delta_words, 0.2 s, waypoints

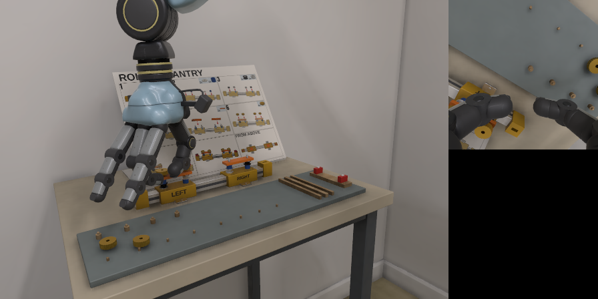R -115 197 558, 1 100 0, -49 0 -87, 23, tips 0 -25 158, 30 122 159, 0 22 160, -30 125 157. Camera 272, -1 26 97, 100 5 0

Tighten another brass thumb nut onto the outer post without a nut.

R left 10 down 10 near 30 ccw 17 close 1t500499501i500503497m500500501r500500500
